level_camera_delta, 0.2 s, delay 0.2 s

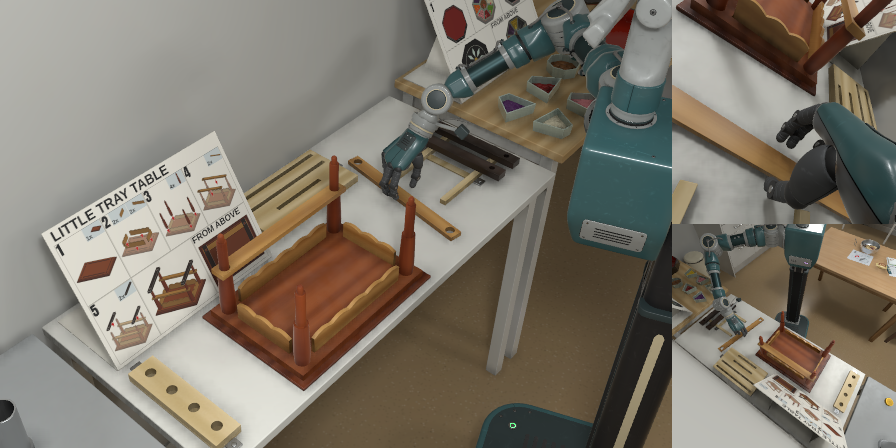R 163 1277 1569, 1 100 0, -78 1 -63, 44, tips 15 18 124, 24 77 125, 6 77 125, -10 40 66, -21 39 60. Base. Camera 1308, 0 66 75, 100 -1 0

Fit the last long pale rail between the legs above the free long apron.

R500516500500500500504t500497500i501502500m500501501r500500500l501500500 B500500500
